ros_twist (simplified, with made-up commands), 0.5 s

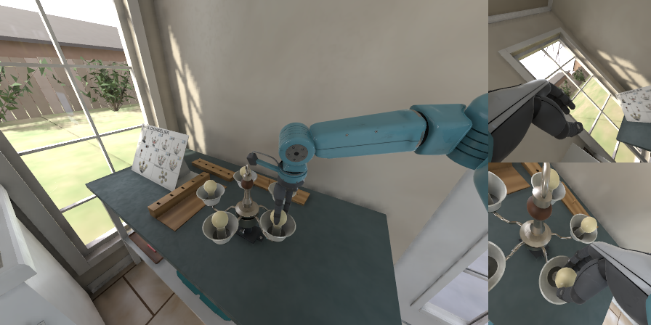R 474 -220 190, -29 31 -90, 63 -65 -43, 35, tips 13 21 124, 22 71 125, 4 71 125. L 535 473 699, 57 0 -82, -82 0 -57, 30, tips 16 -24 124, 21 -69 125, 4 -69 125. Base. Head -18 28. Camera 195 -28 534, 83 -28 -48, -31 -95 0

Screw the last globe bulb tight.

right_twist: {linear: {x: -0.001, y: -0.002, z: 0.000}, angular: {x: 0.00, y: 0.00, z: -1.10}}
right_gripper: {position: 0.020}
right_thumb: {thumb_x: 0.007, thumb_y: 0.000, thumb_z: -0.001}
right_index: {index_x: 0.000, index_y: 0.000, index_z: 0.000}
right_middle: {middle_x: 0.000, middle_y: 0.000, middle_z: 0.000}
left_twist: {linear: {x: 0.000, y: 0.000, z: 0.000}, angular: {x: 0.00, y: 0.00, z: 0.00}}
left_gripper: {position: 0.030}
left_thumb: {thumb_x: 0.000, thumb_y: 0.000, thumb_z: 0.000}
left_index: {index_x: 0.000, index_y: 0.000, index_z: 0.000}
left_middle: {middle_x: 0.000, middle_y: 0.000, middle_z: 0.000}
cmd_vel: {linear: {x: 0.000, y: 0.000}, angular: {z: 0.000}}
head: {pan: 0.00, tilt: 0.00}
